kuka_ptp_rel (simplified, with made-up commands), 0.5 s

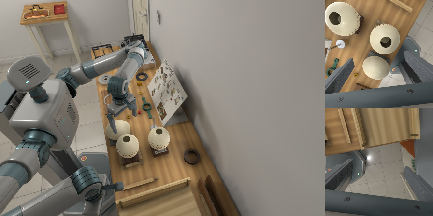R joints -6 118 23 121 -58 88 -142, 409 -428 324, 0 0 -100, 0 -100 0, 128. L joints 110 14 -78 112 114 -98 -116, 431 -20 320, 0 0 -100, -61 -79 0, 128. Torso joints 676. Base. Camera 619 -641 1166, 0 65 -76, 100 2 2

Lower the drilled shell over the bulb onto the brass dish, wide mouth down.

END
